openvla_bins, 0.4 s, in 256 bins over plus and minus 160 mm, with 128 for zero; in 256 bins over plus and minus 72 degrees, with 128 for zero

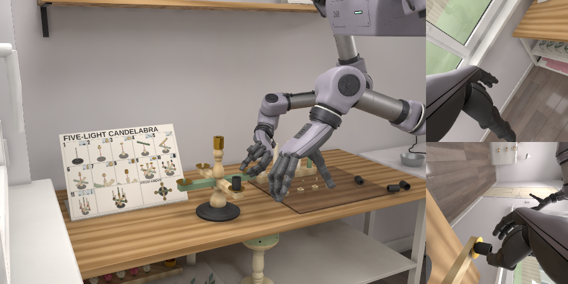R 110 88 1329, -70 70 -18, 43 21 -88, 37, tips 14 21 124, 23 73 125, 5 73 125, -11 40 66, -27 38 59. L 186 95 861, 17 98 12, 98 -18 9, 96, tips 15 12 123, 26 -105 124, 5 -106 125, -16 -106 122, -40 -102 103. Base. Camera 618, 0 -97 -26

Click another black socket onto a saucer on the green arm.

128 128 128 128 128 128 101 128 128 128 128 128 128 128 128 128 128 128 128 128 128 128 128 128 128 128 128 128 255 128 128 128 128 128 128 128 128 128 128 128 128 128 128 128 67 132 115
